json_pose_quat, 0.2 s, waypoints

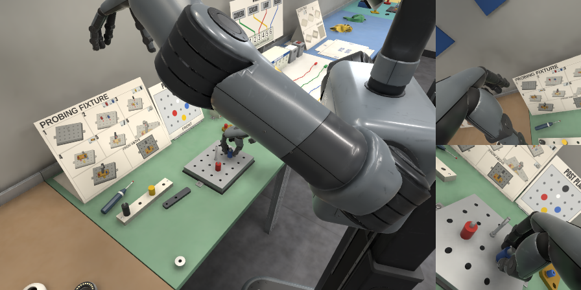R 363 -320 63, 5 -1 -100, 95 -30 5, 13, tips 17 31 123, 25 62 125, 6 60 124, -14 43 57. L 601 -83 532, 0 0 -100, -100 0 0, 96, tips 17 13 122, 29 -106 123, 6 -107 125, -18 -107 121. Base. Camera 253 536 783, 14 -77 -63, -97 -22 4
{"right": {"position": [0.363, -0.320, 0.063], "rotation": [0.016, 0.805, 0.593, 0.017], "gripper": 0.013, "thumb": [0.017, 0.031, 0.123], "index": [0.025, 0.062, 0.125], "middle": [0.006, 0.060, 0.124], "ring": [-0.014, 0.043, 0.057]}, "left": {"position": [0.601, -0.083, 0.532], "rotation": [0.001, 0.707, -0.707, -0.001], "gripper": 0.096, "thumb": [0.017, 0.013, 0.122], "index": [0.029, -0.106, 0.123], "middle": [0.006, -0.107, 0.125], "ring": [-0.018, -0.107, 0.121]}, "base": [0.000, 0.000, 0.000]}

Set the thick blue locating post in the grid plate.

{"right": {"position": [0.363, -0.320, 0.058], "gripper": 0.000, "thumb": [0.020, 0.049, 0.117], "index": [0.024, 0.050, 0.121], "middle": [0.006, 0.054, 0.121], "ring": [-0.013, 0.043, 0.057]}, "left": {"position": [0.601, -0.083, 0.533]}}
